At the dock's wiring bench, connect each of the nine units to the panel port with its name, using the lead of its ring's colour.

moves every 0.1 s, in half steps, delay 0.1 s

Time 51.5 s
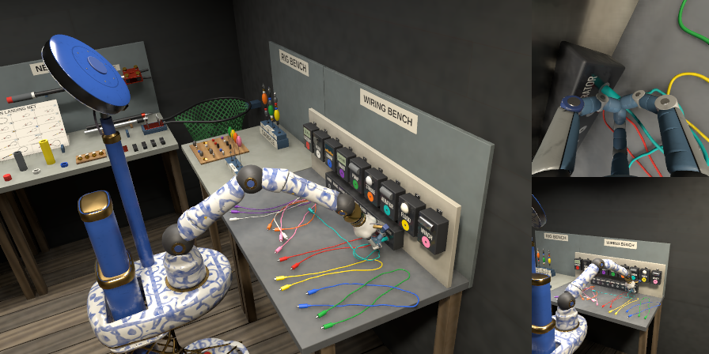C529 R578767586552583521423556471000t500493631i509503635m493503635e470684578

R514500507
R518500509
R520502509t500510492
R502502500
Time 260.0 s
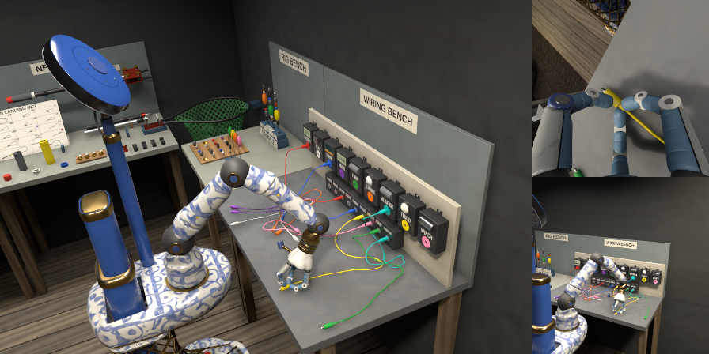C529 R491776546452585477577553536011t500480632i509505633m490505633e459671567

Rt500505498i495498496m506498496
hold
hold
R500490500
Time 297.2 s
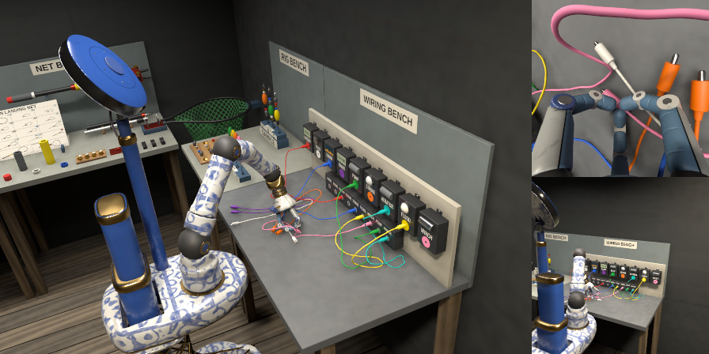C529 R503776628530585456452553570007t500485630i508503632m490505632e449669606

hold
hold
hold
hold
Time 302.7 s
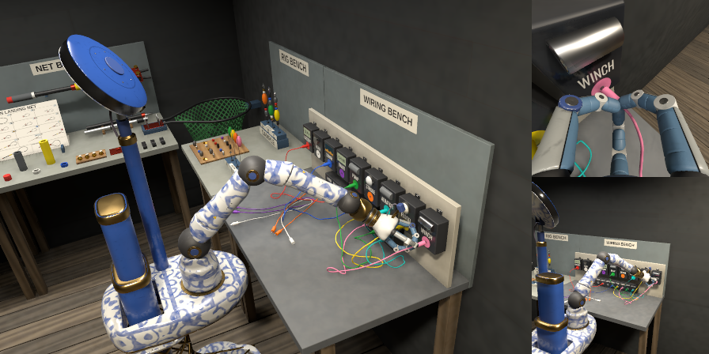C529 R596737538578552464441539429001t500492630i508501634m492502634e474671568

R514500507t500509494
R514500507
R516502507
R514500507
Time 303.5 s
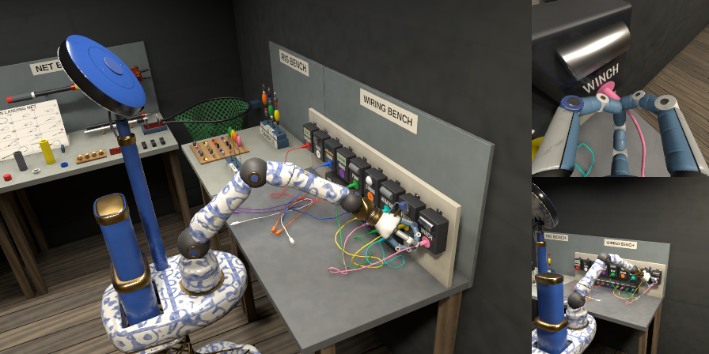C529 R598737539577552463441538429000t500494629i508503634m491504634e475673567

R504504500500500500500i478488481
R502504500500498500500
hold
hold
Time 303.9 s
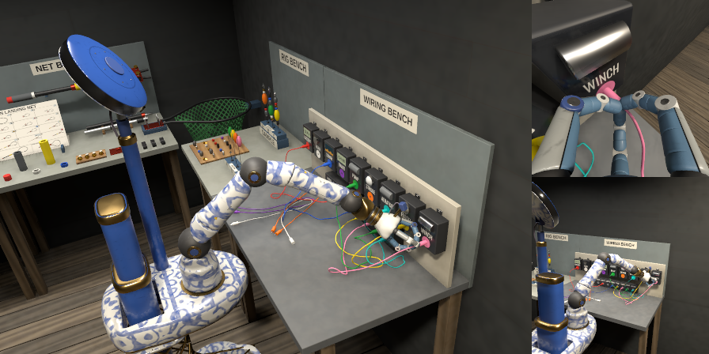C529 R598737539578552464441538429000t500494630i508503634m492503634e475672567

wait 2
R502502500
R498502500
R496502498m522489481
R494500498
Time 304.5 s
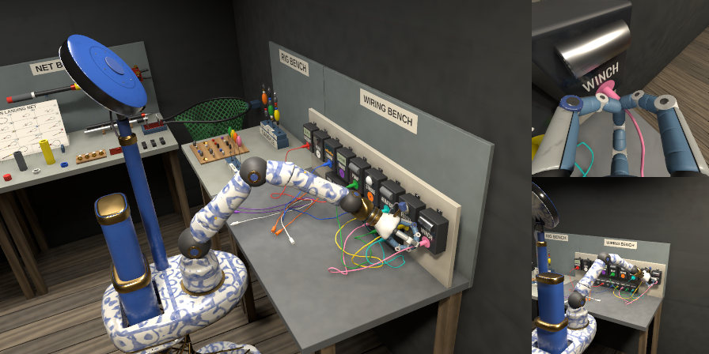C529 R597737539578552464441539429000t500492630i508501635m492502634e474672567

R492500498i477490480
hold
Rt500510493
hold
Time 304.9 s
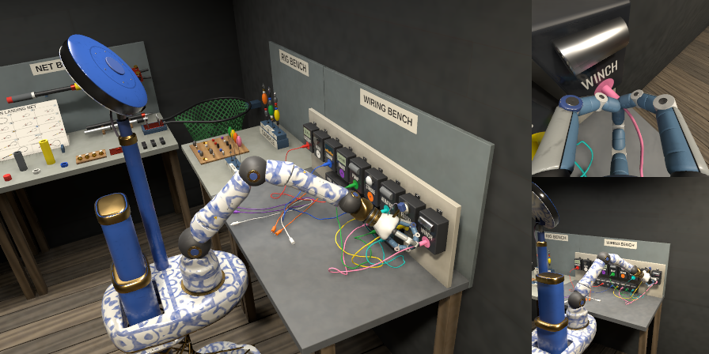C529 R597737538578552464441538429001t500492631i508500635m492501635e474672568

R496498498
hold
hold
hold
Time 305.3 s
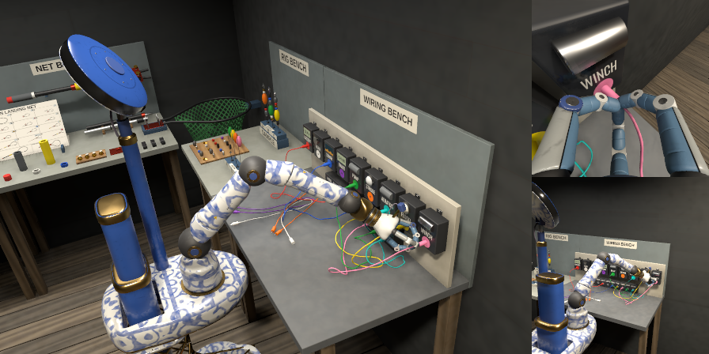C529 R596737538578552464441538429001t500492631i508500635m492501635e474671567

Rt500511492
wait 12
Ri476491479
hold
hold
Rm522491480
hold
hold
hold
hold
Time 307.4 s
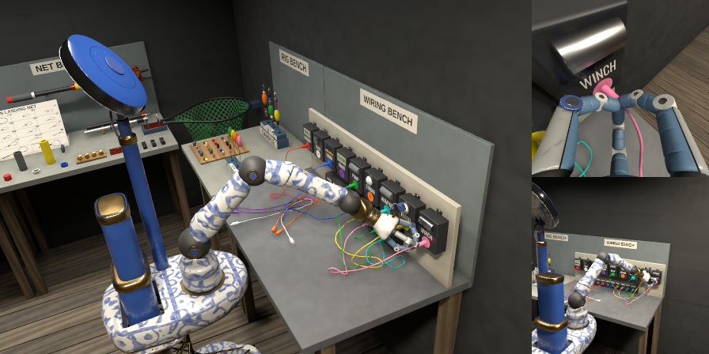C529 R596737538578552464441538429001t500491632i509500635m492501635e473671567

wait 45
Ri477490480m521491481
Rt500506494i484494485m515494486
Rt500498498i497502493m502501494
Rt500491501i506507497m493507498
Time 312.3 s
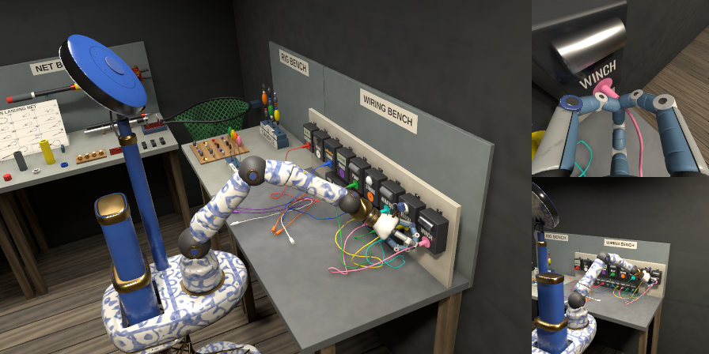C529 R596737538578552464441538429001t500491631i509500634m492501634e473671567

Ri508508498m492508499
Ri509509500m491509500
R500500500t500497501i504505501m495504501
Ri501502501
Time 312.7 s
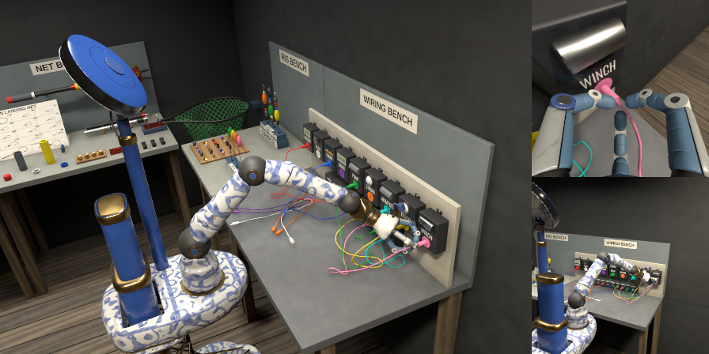C529 R596737538578552464441538429019t500483632i516508632m485509632e473671567

Rt500498501m500499501
hold
Rm501499500
Rt500501500
R498498500t500501500
R490494503
R476488509502500500500
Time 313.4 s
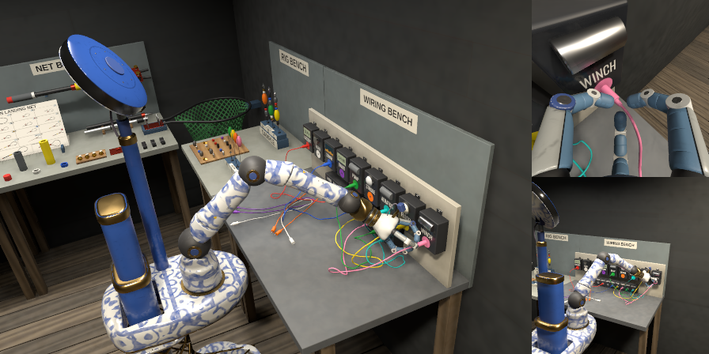C529 R596737538578552464441538429020t500482633i516509633m484509633e473671568

R451482522506504500500
R428482530512508501500
R410490546524518501500
R399498555536528504500
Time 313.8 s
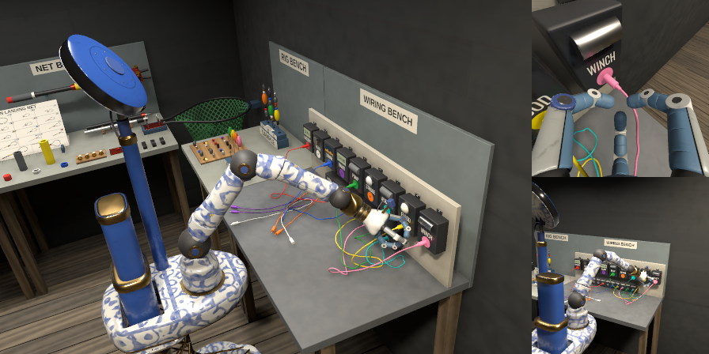C529 R584734543576554464439543434020t500482633i516509633m484509633e461662570

R399506563544534504500
R400510567546538504500
R404512567546542506500
R406514567546546508500
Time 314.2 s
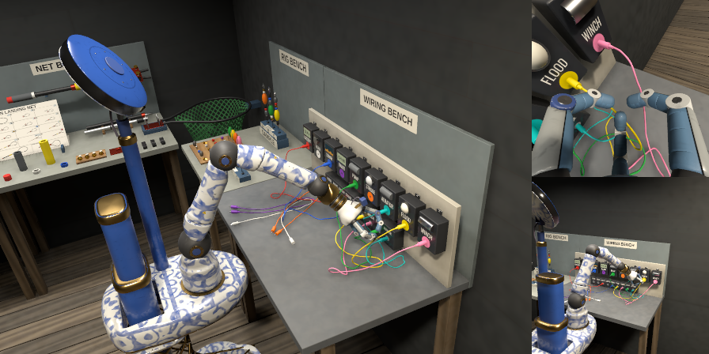C529 R565735555568564465427557462020t500482633i516509633m484509633e451656570

R411514566546550508500
R413514566544554508500
R412514568542558508500
R415514566540560508500
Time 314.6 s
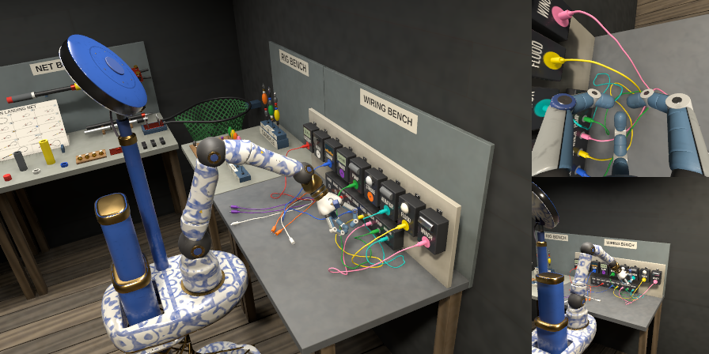C529 R543738571551579466420558516020t500482633i516509633m484509633e440652571

R415516566538562508500
R417516564534564510500
R417514566529566511500
R418514568527568511500
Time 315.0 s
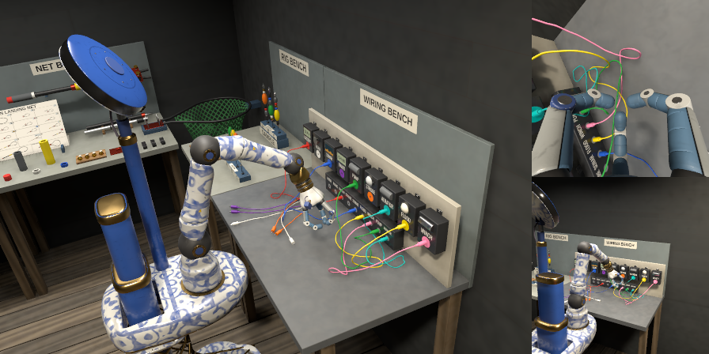C529 R525741584533589469437545564020t500482633i516509633m484509633e437652573

R419516566523570511500
R417516564519572511500
R419516566515572513500
R419516566513572513500
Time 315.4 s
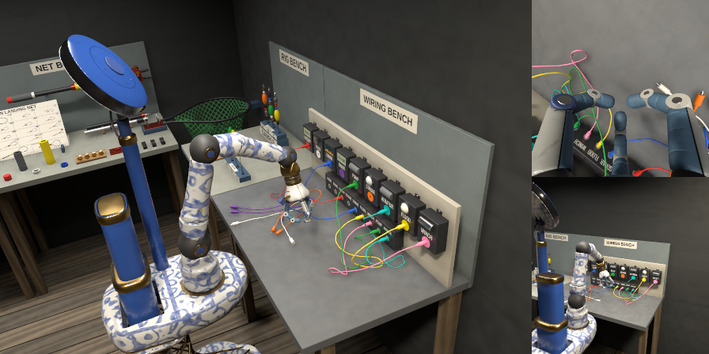C529 R509744597515595472471531590020t500482633i516509633m484509633e436652575

R416518568509572514500
R414518568505572514500
R414518570501572516500
R416518570497570516500
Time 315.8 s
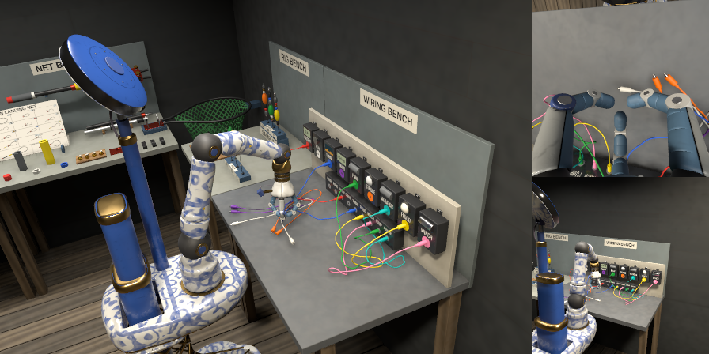C529 R491748611493597476519525595020t500482633i516509633m484509633e438653579

R414520572493568516500
R414520572491564516500
R412520574489562515500
R410522574485560517500
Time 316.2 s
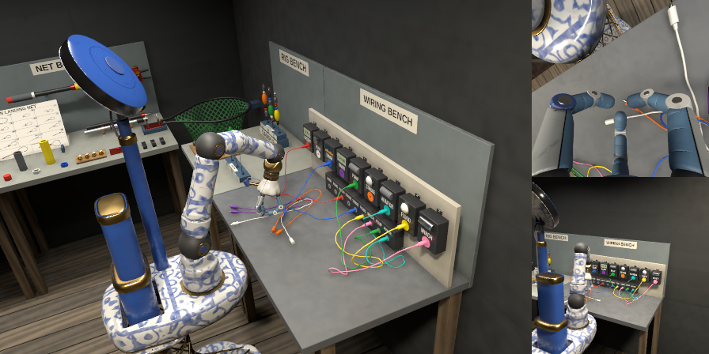C529 R470753628471594481563534570020t500482633i516509633m484509633e440656587

R408528575483558517500
R412532574483552515500
R425538562485544513500
R441544549487534511500
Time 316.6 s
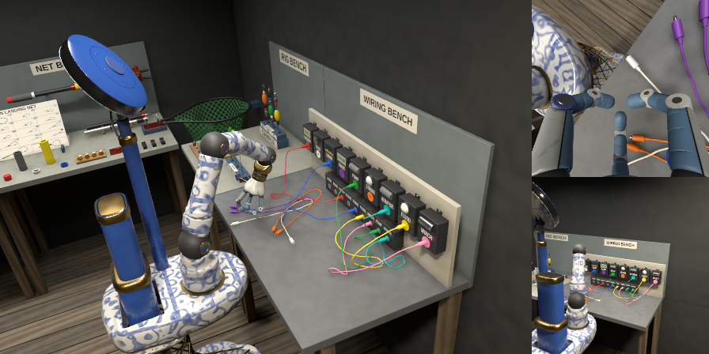C529 R453758642456588483579547539020t500482633i516509633m484509633e442659595

R464542530494520508500
R485534513498510504500
R496518502
R500506500
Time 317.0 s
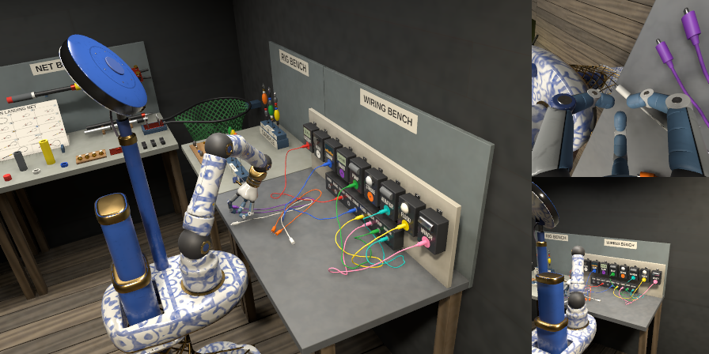C529 R444767649449585486582553522020t500482633i516509633m484509633e444664602

hold
hold
R500506500
R498514500
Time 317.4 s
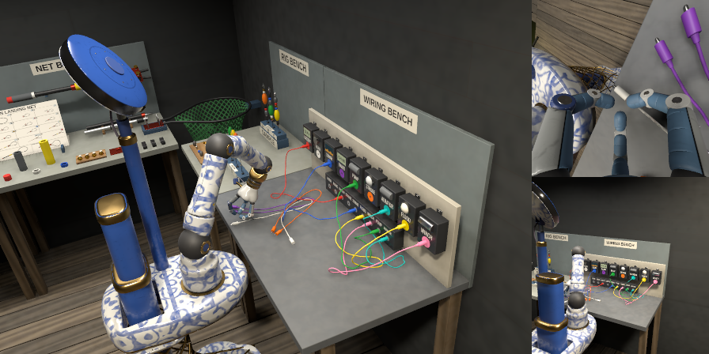C529 R444768649449585486582553522020t500482633i516509633m484509633e444664602

R498524500
R498530500
R498530500
R500524498
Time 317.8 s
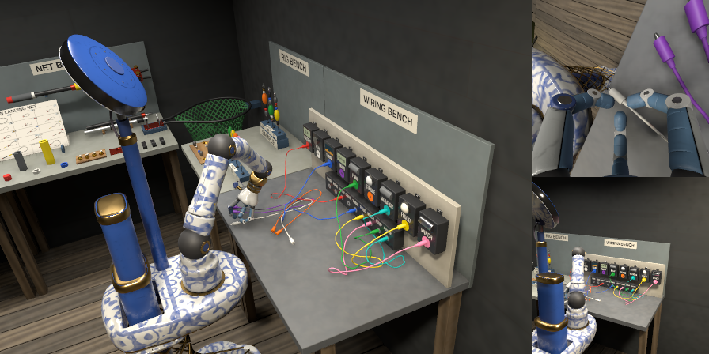C529 R444773649448585486582553522020t500482633i516509633m484509633e446666604

R500516498
R500508500
R500504500
hold
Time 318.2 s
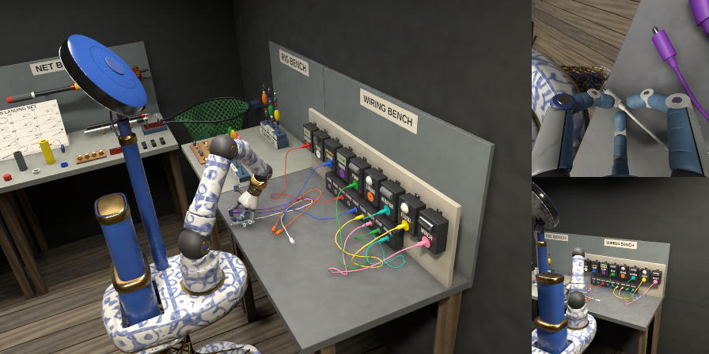C529 R444776649449585486582553522020t500482633i516509633m484509633e447667605

hold
hold
hold
R498498496
R498500492
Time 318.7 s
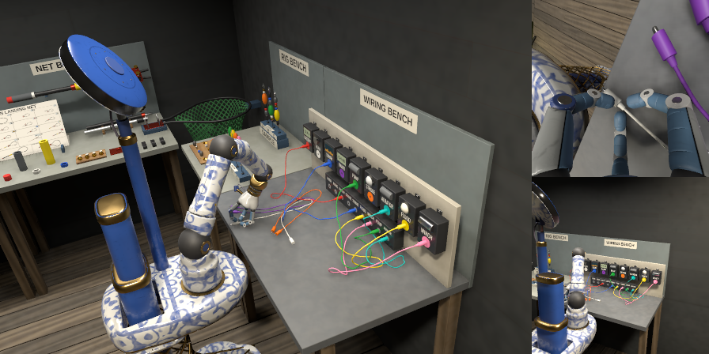C529 R444776649449585486582553522020t500482633i516509633m484509633e447667605

R498504494
R500506500
hold
R500504500
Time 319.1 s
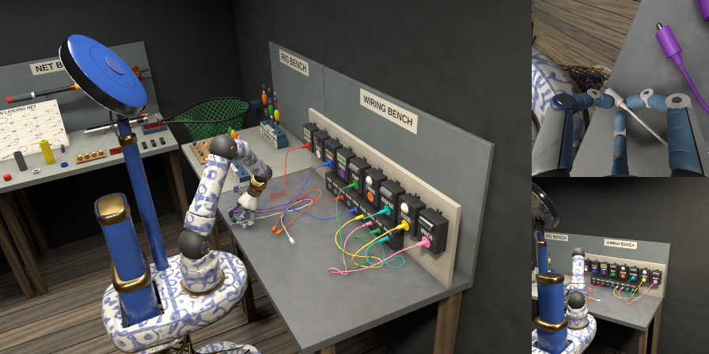C529 R444776648449585486582553522020t500482633i516509632m484508632e447667605

hold
Rm500501500
Ri497499500m503500500
Ri496498500m504498500
Ri496498500
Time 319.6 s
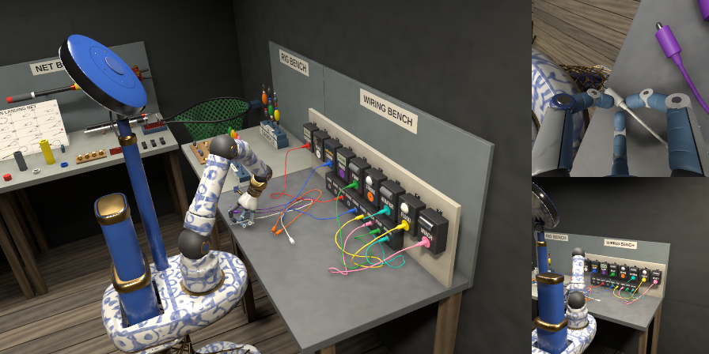C529 R444776647449585486582553522019t500482633i515508633m485508632e447667605

Ri496498500m504498500
Ri496498500m504498500
Ri498499500m504498500
Ri500501500m504498500
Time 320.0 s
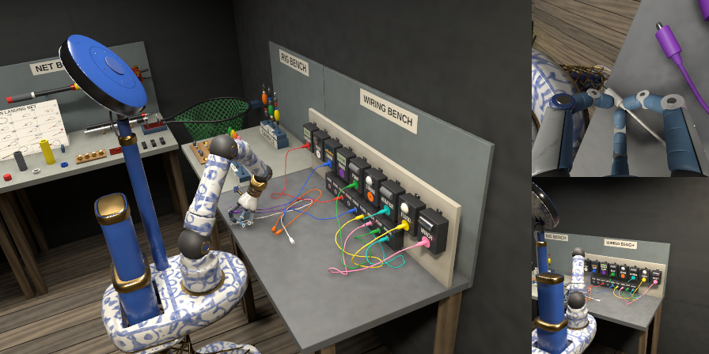C529 R443776648448585486582553522013t500482632i511506633m489506632e447667605

Rm504498500
Rm504498500
Rt500503499i496498498m503499498
Rt500504498i494497496m505498496
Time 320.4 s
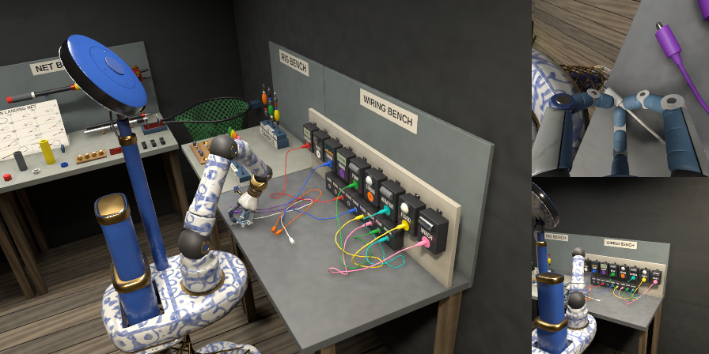C529 R444776647448585486582553522011t500482633i512507633m492504633e447667605

hold
Rt500503499
hold
hold
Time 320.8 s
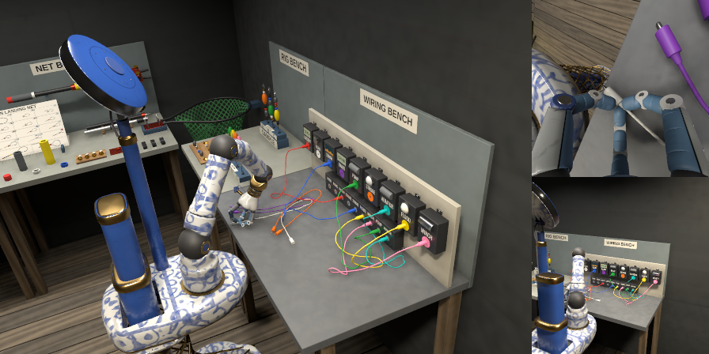C529 R444777648448585486582553522008t500485630i511505632m492504632e447667605

R500490500
R504474500502498498500
R514452503510490497500t500501500i494497497m506498496
R526436505518478495500t500502500i493497497m507497496
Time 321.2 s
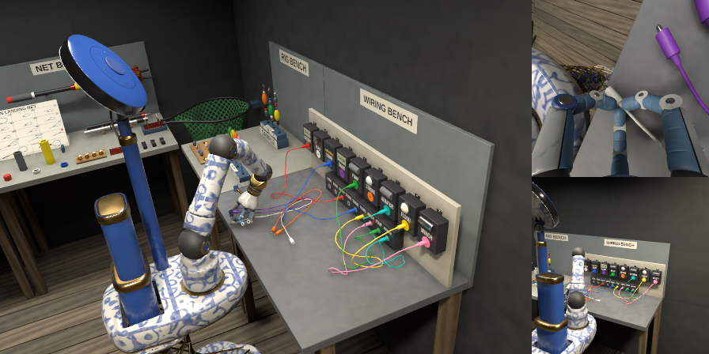C529 R444774648449585486582553523007t500486630i510505632m492503632e446666604

R546432508529460489500t500503499i493497496m507497495
R562438509537446486500t500503499i492497495m509497494
R570450510541440482500t500503499i491496494m510496493
R572464512539436480500t500503499i490496494
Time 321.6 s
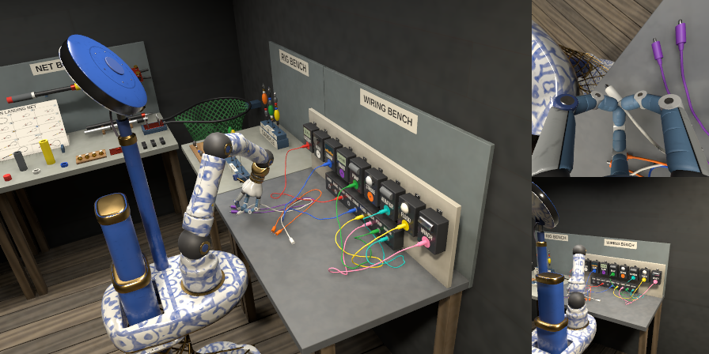C529 R453761649458591492574539554005t500487630i510504632m492503633e443660596

R574474512537432478500t500503499i489496493m511496492
R574480512535430476500t500503499i488496492m512496491
R570486510531430474500t500504499i487496492m513496491
R570488512527430471500i487495491m514495490
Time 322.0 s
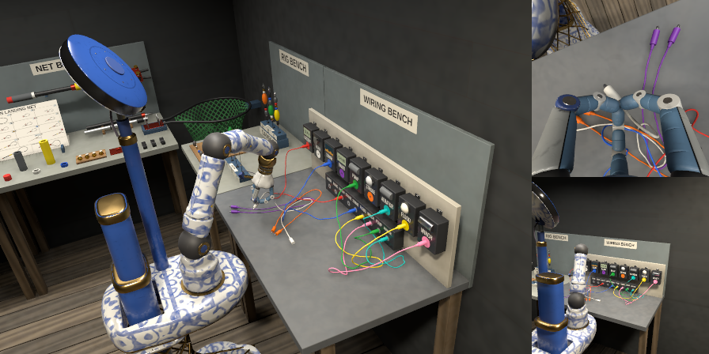C529 R470755652475597502541509591003t500490629i510503632m492501633e444658591

R570490512526430469500t500504498i486495490m515495489
R568492511522428467500t500505497i485495489m516494488
R567494513518428465500t500506497i484494488m517494487
R567496515516428463500
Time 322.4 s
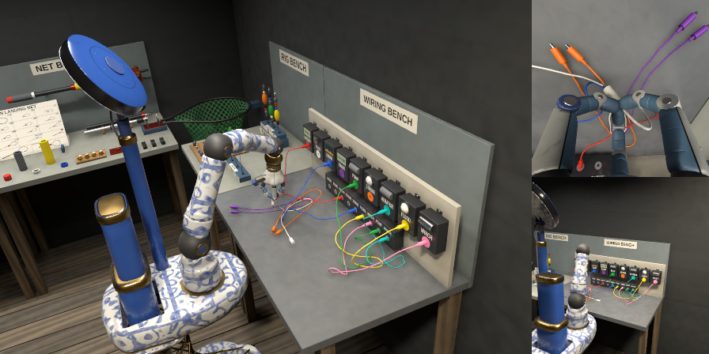C529 R485753655493599512489487599002t500491629i509502633m492501633e445658587

R567498513512430461500t500507496i483493487m519493486
R567500513508430458500i482493486m519492485e506502496
R567502517506430458500t500508495i481493485m520492484e510504501
R567506521502430456500t500509494i480492483m521492482e518508501
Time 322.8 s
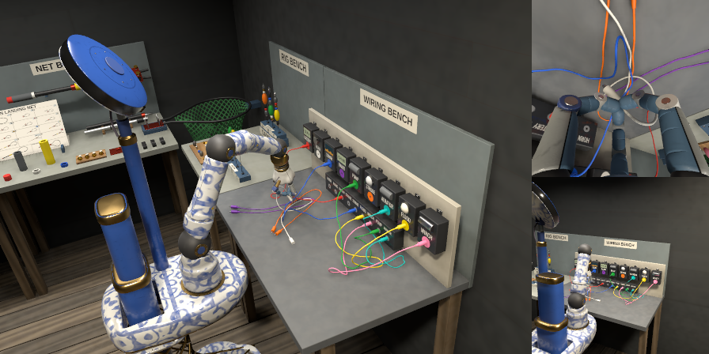C529 R502752659513596523431492572002t500491630i509502633m492501634e448659586

R569512524498434454500m522491481
R569518529496434452500t500509494
R562526537492436452500
R558534545490440451500
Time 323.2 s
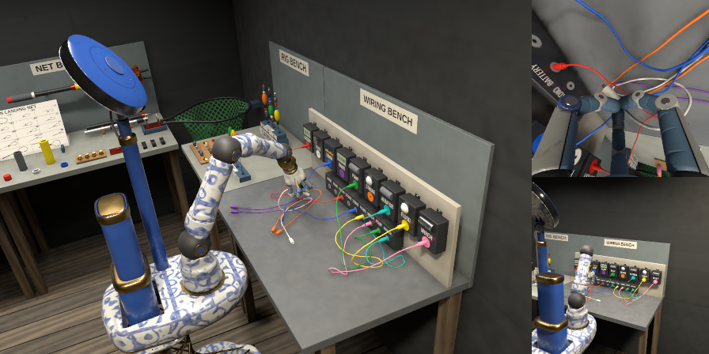C529 R516754664528591531408517536001t500491630i509502634m492501634e453661587

R549540557488444451500
R541544562488450453500
R531540564492464466500
R521530557495480480500
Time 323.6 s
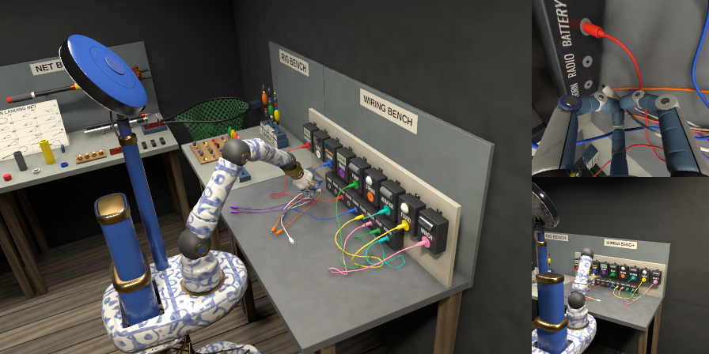C529 R528763677544580540415552490001t500491630i509502634m492501634e459670598

R514520543499492490500
R509512526
R503506512
R502500504
